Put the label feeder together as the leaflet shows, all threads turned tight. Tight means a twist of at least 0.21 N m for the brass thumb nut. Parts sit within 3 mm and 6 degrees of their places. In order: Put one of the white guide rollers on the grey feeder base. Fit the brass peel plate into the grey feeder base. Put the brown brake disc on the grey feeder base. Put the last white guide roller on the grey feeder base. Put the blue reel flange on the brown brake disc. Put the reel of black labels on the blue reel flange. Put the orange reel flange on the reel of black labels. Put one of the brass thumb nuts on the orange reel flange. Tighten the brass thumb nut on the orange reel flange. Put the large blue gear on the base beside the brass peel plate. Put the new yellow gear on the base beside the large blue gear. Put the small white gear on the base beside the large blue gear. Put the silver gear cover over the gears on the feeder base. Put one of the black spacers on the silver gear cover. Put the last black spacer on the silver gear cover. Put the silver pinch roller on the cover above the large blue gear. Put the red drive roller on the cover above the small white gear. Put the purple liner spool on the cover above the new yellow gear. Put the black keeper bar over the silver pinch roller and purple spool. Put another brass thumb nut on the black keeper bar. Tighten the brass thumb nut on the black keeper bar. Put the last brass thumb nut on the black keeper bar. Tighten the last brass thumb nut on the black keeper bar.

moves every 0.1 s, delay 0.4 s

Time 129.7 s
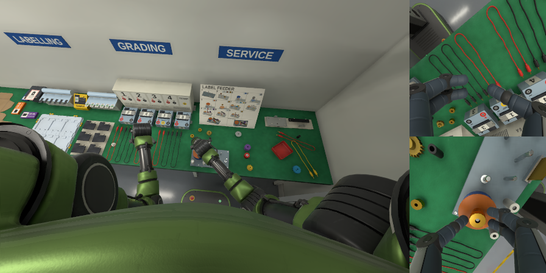C565 R497732330500600500544500410032t500475646i512524647m488524647e556654248 L422711342500600500431500573028t500523629i512478631m488478630e454654245

R500499500500538500500t500501500i500499500m500498500
R500499499500551500500t500506498i500497499m500497499
R501500499500561500500t500510496i500494498m500494498
R501499499501567500500t500512495i500493497m500493497
R501499499501570500500i500493498m500493498
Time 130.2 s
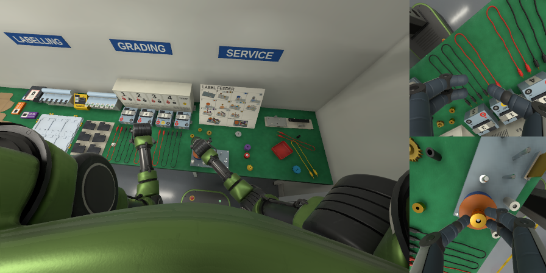C565 R497731331500600500529500404022t500480646i512519647m488520647e554654249 L422711342500600499431500573028t500523629i512478631m488478630e454654245

R501499499500571499500t500512496i500492498m500493498
R501499498500571499500t500513495i500491497m500492497
R501499498500571499500
R500499498500571500500t500513495i500490497m500490497
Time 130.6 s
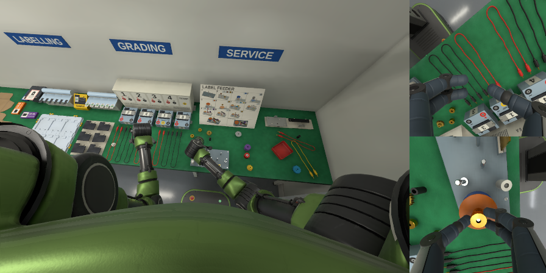C565 R497732331500600500449500414019t500482645i512518646m488518646e547652256 L422711342500600499431500573028t500523629i512478631m488478630e454654245

R500499498499570500500m500491497
R500498498499570500500
R500498499499570500500
R500499499499571500500
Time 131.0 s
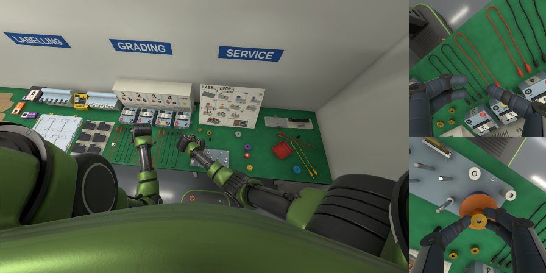C565 R498732330500600501404500472018t500482645i512518646m488518646e536647268 L422711342500600500431500573028t500523629i512478631m488478630e454654245

R500499499499571501500
R500499499500571501500
R500499499500571501500
R500499499500571501500
